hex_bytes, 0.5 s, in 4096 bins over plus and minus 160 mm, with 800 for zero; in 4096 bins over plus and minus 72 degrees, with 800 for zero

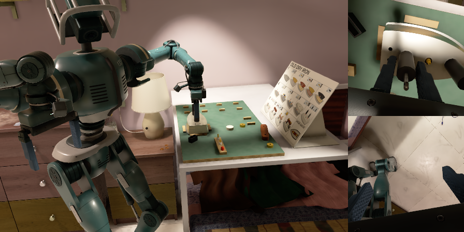R -302 328 616, 0 100 0, -56 0 -83, 110. L 72 503 1249, 0 100 0, 0 0 100, 31. Base. Camera 603, -2 38 93, 100 6 0

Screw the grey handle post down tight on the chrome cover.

8008008008008008000008018007FE7FF8041BBB74800800800
